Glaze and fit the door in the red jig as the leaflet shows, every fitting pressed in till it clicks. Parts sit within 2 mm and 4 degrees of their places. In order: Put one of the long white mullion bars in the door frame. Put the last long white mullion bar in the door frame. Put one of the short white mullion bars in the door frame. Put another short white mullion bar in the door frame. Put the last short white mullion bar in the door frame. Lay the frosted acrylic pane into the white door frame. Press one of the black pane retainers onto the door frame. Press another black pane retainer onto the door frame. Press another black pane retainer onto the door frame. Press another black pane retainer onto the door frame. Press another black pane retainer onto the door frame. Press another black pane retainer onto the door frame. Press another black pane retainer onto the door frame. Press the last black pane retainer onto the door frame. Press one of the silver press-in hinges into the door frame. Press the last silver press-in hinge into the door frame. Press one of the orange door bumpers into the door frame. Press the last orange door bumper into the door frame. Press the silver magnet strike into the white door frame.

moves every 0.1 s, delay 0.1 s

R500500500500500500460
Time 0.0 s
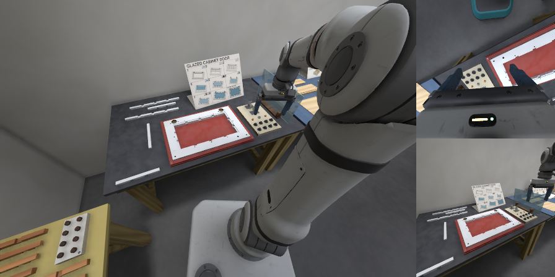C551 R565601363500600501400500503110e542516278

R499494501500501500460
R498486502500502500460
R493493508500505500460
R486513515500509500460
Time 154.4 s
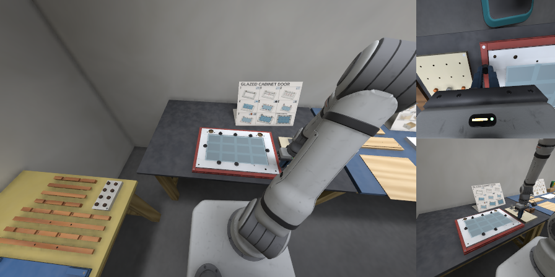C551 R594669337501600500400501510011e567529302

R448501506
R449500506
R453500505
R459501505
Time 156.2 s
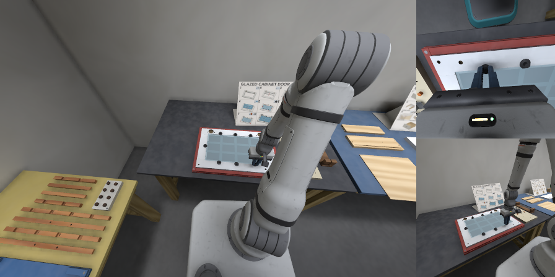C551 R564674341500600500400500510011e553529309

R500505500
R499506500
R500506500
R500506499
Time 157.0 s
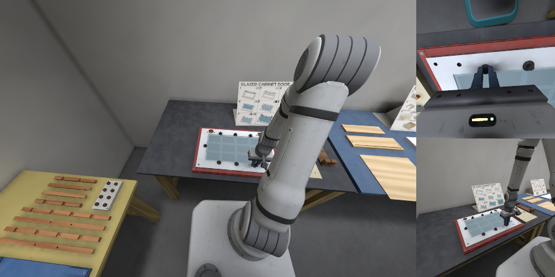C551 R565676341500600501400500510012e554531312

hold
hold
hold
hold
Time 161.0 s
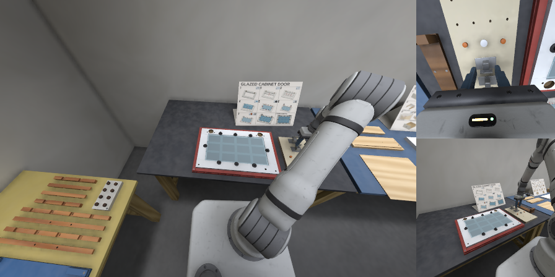C551 R637666368500600500400500510041e588549316

R500503500
R500508501
R499520501
R499529500500500500495
R500525499
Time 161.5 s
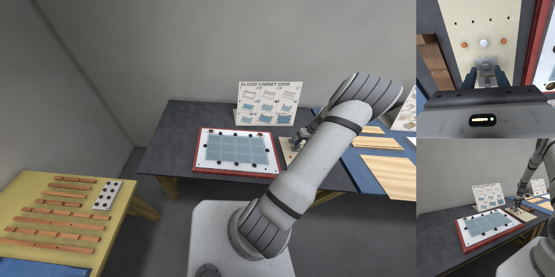C551 R636671369500600500400500510041e590553318

R500514499
R500504500
hold
hold
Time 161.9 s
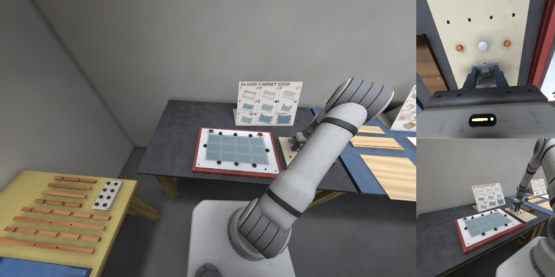C551 R637677368500600500400500510036e591555319

R500500500500500500463
hold
hold
hold
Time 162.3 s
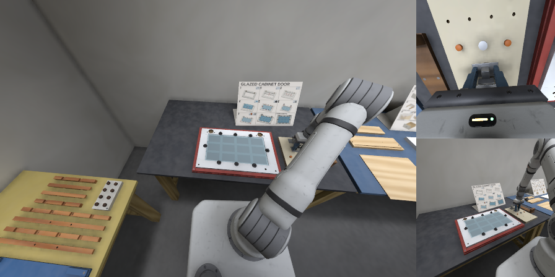C551 R636677368500600500400500510027e591555319

R500500499
hold
R500498499
R500488500
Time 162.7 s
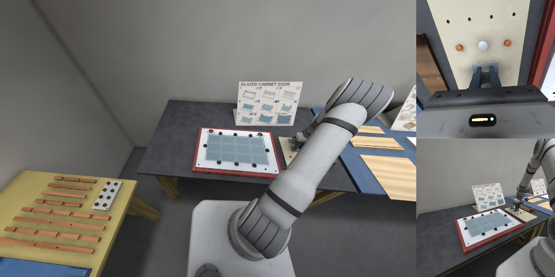C551 R636677368500600500400500510017e591554319

R497477501
R483474505
R467479509
R454488513
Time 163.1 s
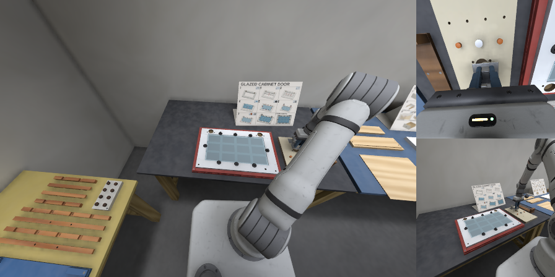C551 R630668370500600500400500510017e585548318

R449495514
R447500515
R446500515
R446499515
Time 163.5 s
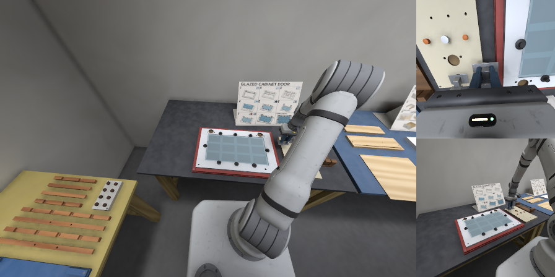C551 R608667376500600500400500510017e573544320

R446499515500500500500
R447500515
R447500515
R447499514
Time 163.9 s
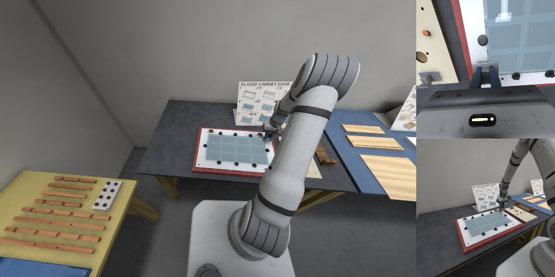C551 R585667383501600500400501510017e562541324

R447499515
R446500515
R446500515
R447499515
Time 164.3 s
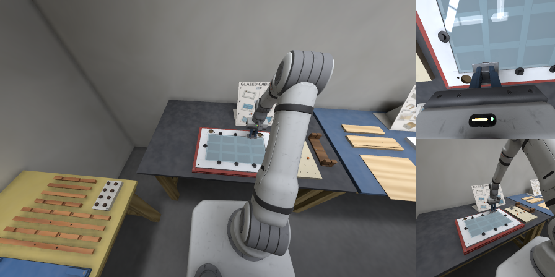C551 R563667389500600500400500510017e550541327

R447499515
R447500515
R447500515
R447500515
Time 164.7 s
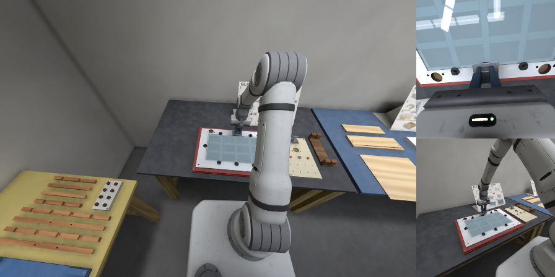C551 R540667396500600500400500510017e539543330

R446500515
R446500515
R447500515500500500500
R451500514
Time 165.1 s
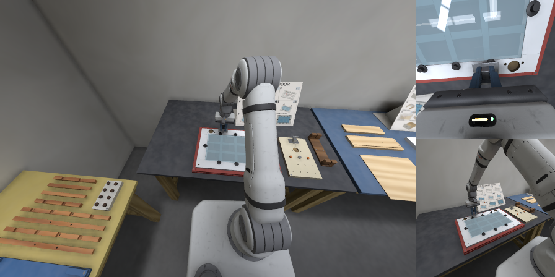C551 R518667402500600500400500510017e527547334

R457502512
R471508508
R485514504
R495510502
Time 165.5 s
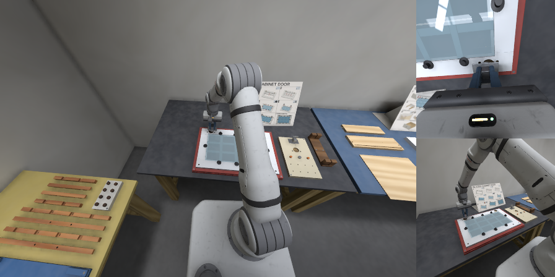C551 R505670406500600500400500510017e520553337

R498504500
hold
hold
hold
R500499499
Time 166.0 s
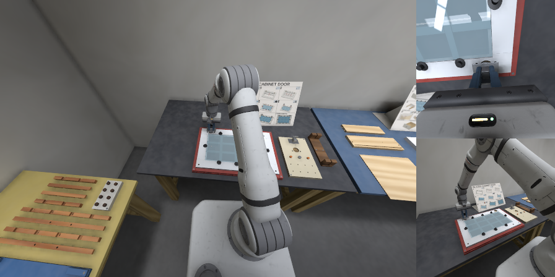C551 R504671406500600500400500510017e519553337

R499498498
R499501498
R499504499
R500506500
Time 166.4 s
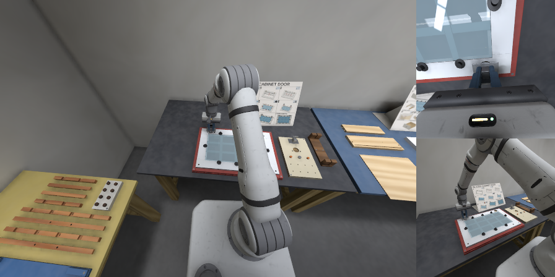C551 R504672405500600500400500510017e519553337

R500505500
R500505500
R500505500
R500506500
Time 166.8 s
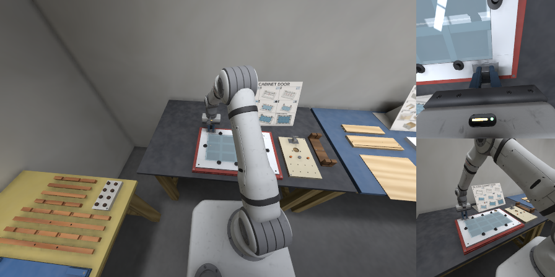C551 R504674406500600500400500510017e519555338

R500506499
R500508499
R500510499
R501512499
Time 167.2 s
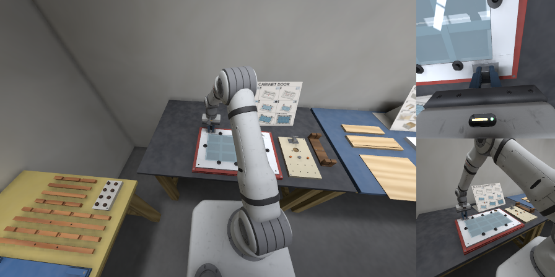C551 R504675406500600501400500510017e519555339

R500501501500500500500
R500500500
hold
hold
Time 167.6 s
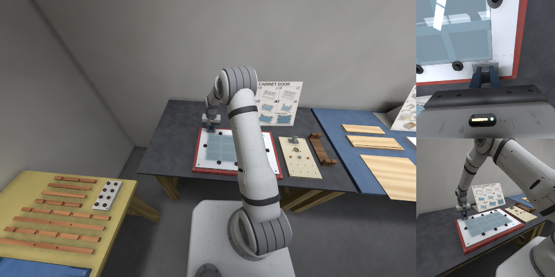C551 R504675406500600500400500510017e519555338

hold
hold
R500499499
R500499499499500500500
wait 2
R500499499500500500512
hold
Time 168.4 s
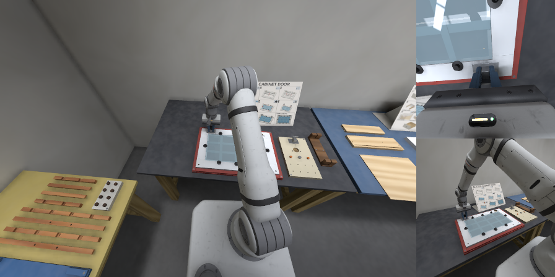C551 R504675405500600501400500510020e519555338

hold
R500500500499500500500
R501498500499500500513
R501488500
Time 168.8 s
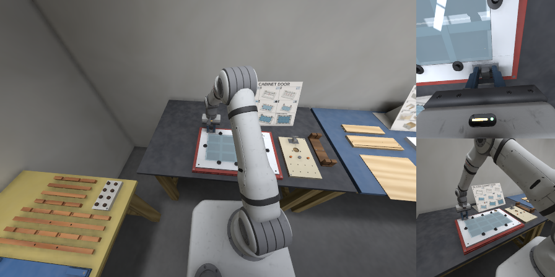C551 R504674405500600500400500510038e519555338

R502476500
R510470498
R521471497
R537482495
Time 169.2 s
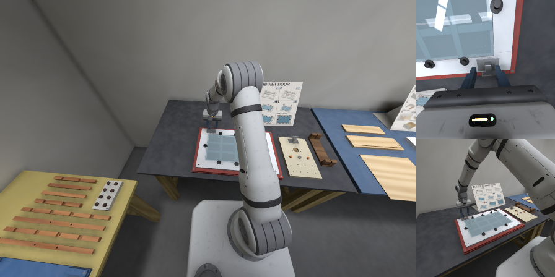C551 R508664405500600500400500510042e522548334

R549493493
R555500491
R556501491
R555501490
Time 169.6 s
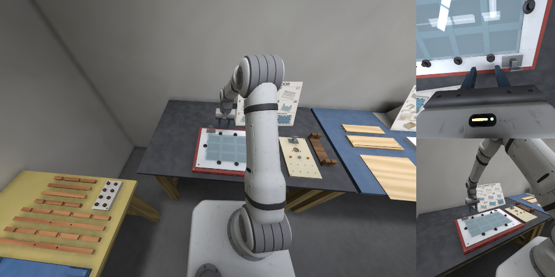C551 R530662401500600500400500510042e533544331

R555500491
R555500491
R555500491
R555501491
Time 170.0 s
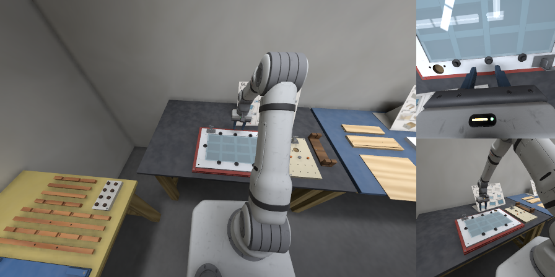C551 R553663398500600500400500510042e545543329

R555501492
R555501492
R555500491
R555500491
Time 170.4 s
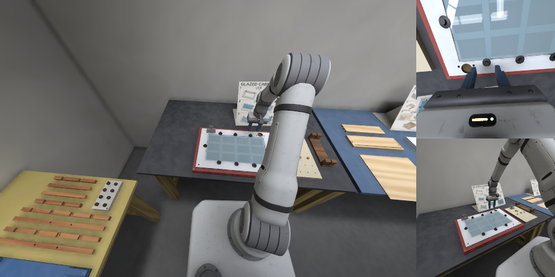C551 R576663394500600500400500510042e557543328

R555500491
R555501492
R555501492
R555501491
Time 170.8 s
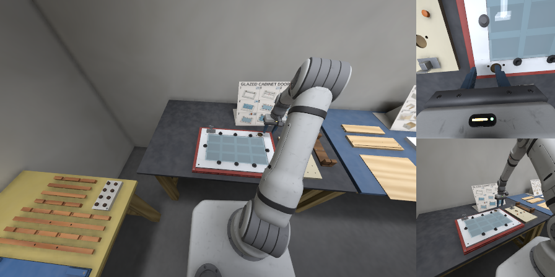C551 R599663391500600500400500510042e568546326

R555500491
R555501491
R554501492500500500500
R551501492
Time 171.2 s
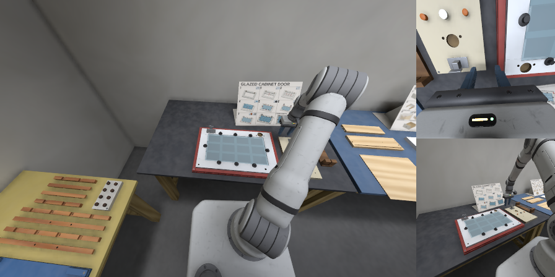C551 R622664387500600500400500510042e580551325

R546501493
R534503494
R522505497
R510504498
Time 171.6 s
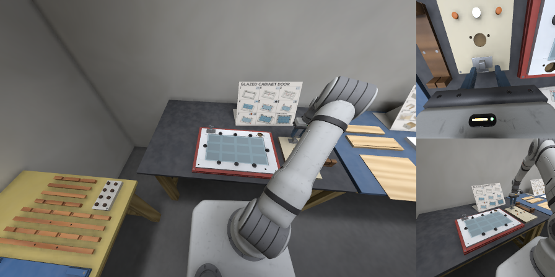C551 R637665384500600500400500510042e588557324

hold
hold
R500500500
hold
R500504501
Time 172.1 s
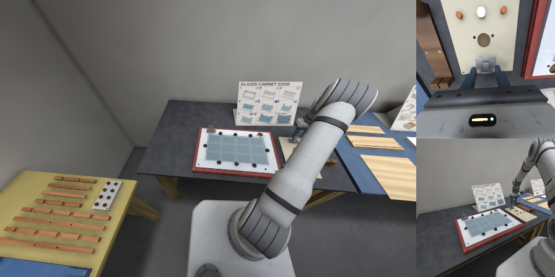C551 R638665384500600500400500510042e589557324

R499509501500500500497
R499521501
R499529500
R500525500
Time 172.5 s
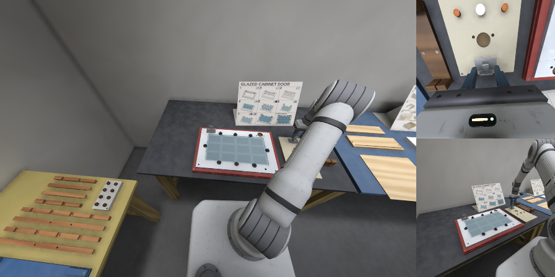C551 R638671385500600499400500510039e590561326

R500514500
R500505499
hold
R500500500501500500497
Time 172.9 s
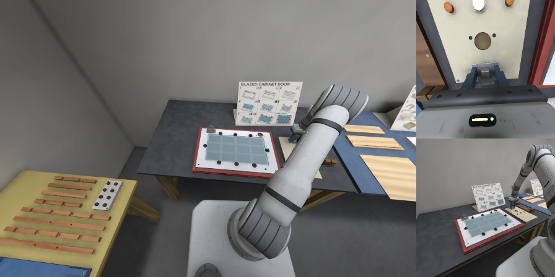C551 R638677384500600499400500510039e591563327

R500499500501500500461
R500499500500500500500
hold
hold
